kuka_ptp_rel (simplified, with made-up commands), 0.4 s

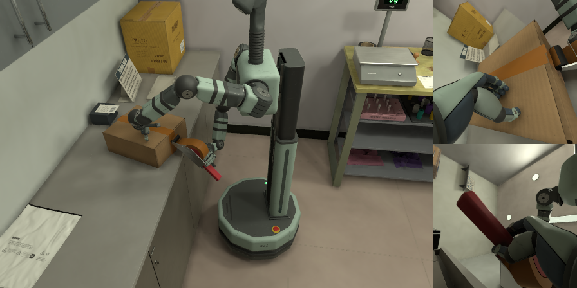R joints 27 2 69 44 -66 -56 -155, 307 154 771, 48 88 0, -61 33 72, 15, tips 14 24 104, 17 52 105, 4 53 105, -11 53 101. L joints 118 8 6 71 -37 -39 -63, 568 100 936, 1 0 -100, -10 100 0, 40, tips 12 -14 104, 17 -66 105, 3 -66 105, -10 -66 102. Torso joints 730. Base. Camera 247 1331 1895, 0 -77 -64, -100 4 -4

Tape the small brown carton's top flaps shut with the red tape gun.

R: PTP_REL {A1 -4.58, A2 -3.50, A3 9.25, A4 -7.81, A5 4.74, A6 -9.71, A7 -1.86}
R: GRIP(0.5)
L: PTP_REL {A1 -0.03, A2 0.00, A3 0.01, A4 -0.05, A5 0.00, A6 -0.02, A7 0.01}
L: GRIP(47.2)
L: SET_thumb({thumb_x -0.2, thumb_y 1.4, thumb_z 0.5})
L: SET_index({index_x 0.9, index_y -0.1, index_z 0.2})
